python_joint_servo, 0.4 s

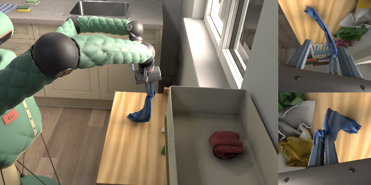R joints 130 -4 -115 94 -56 59 149, 644 305 198, 14 10 -99, -91 -39 -17, 4. L joints 87 100 -72 125 126 -67 118, 536 476 218, 31 -62 -72, 95 18 26, 53. Torso joints 463. Camera 897 -750 933, -23 79 -56, 96 29 3
right.servo_j([2.278, -0.065, -2.012, 1.641, -0.971, 1.026, 2.606])
right.gripper.move(0.004)
left.servo_j([1.517, 1.748, -1.257, 2.190, 2.192, -1.165, 2.067])
left.gripper.move(0.053)
torso.move(0.463)

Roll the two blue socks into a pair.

right.servo_j([2.341, -0.047, -1.967, 1.656, -0.986, 1.024, 2.591])
right.gripper.move(0.000)
left.servo_j([1.505, 1.748, -1.254, 2.180, 2.217, -1.120, 2.184])
